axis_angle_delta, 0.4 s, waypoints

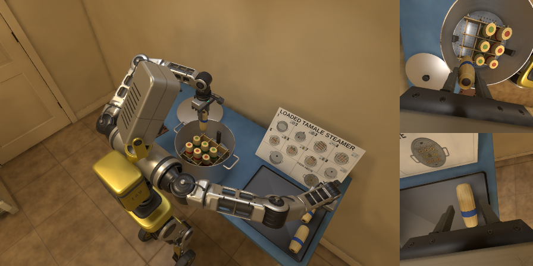R 472 -606 76, 21 1 -98, 5 -100 0, 58. L 410 8 288, 0 0 -100, -100 0 0, 36. Base. Camera -181 -513 1109, 47 43 -77, 66 -75 -2

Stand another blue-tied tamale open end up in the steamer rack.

right position: -0.2 0.1 -4.3; rotation: 0.01 0.19 -0.98 0.2
left position: 0.0 0.0 -9.1; rotation: 0.16 -0.93 0.32 1.1; gripper: 3.2
base: 0.0 0.0 0.0
